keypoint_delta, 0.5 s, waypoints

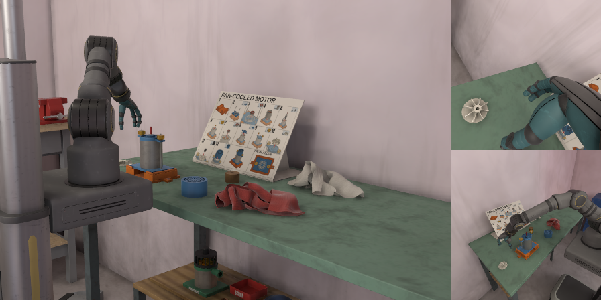R -348 308 1960, 0 100 -1, 49 1 87, 71, tips 12 -2 104, 20 81 105, 5 82 105. Base. Camera 463, 0 20 98, 100 -1 0

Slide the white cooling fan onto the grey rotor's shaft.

R472599537509500493492499511t500500500i500500500m500500500 B500500500
